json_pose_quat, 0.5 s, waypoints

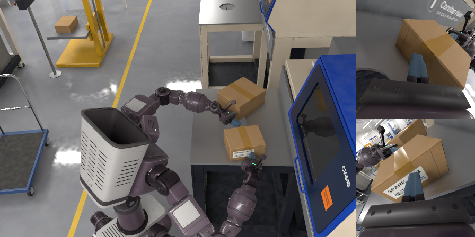R 641 -385 75, 74 66 -9, 60 -72 -34, 0. L 761 -174 79, 11 -96 -24, -95 -18 27, 0. Camera -342 -1117 1500, 43 59 -68, 76 -64 -8
{"right": {"position": [0.641, -0.385, 0.075], "rotation": [0.345, -0.726, -0.141, -0.578], "gripper": 0.000}, "left": {"position": [0.761, -0.174, 0.079], "rotation": [0.470, 0.657, -0.435, 0.398], "gripper": 0.000}}

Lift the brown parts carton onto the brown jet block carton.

{"right": {"position": [0.651, -0.361, 0.051], "rotation": [0.385, -0.748, -0.092, -0.533]}, "left": {"position": [0.753, -0.197, 0.056], "rotation": [0.470, 0.673, -0.429, 0.377]}}
